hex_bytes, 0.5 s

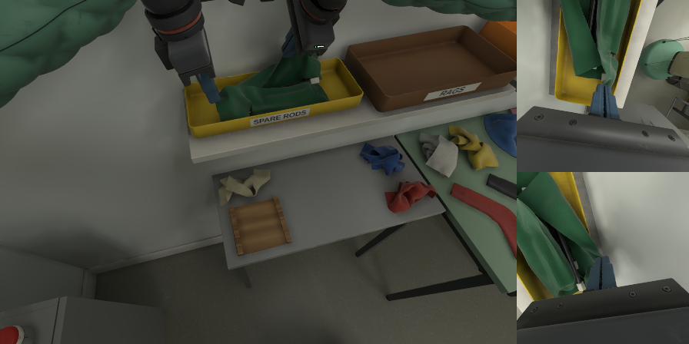R 54 289 470, -26 85 45, -19 -50 84, 2. L -89 290 343, 15 99 7, 23 4 -97, 2. Base. Camera 748, -2 85 52, 100 3 0

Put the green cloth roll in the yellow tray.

81186580273D7A788AF82800800800800800800FAC800800800
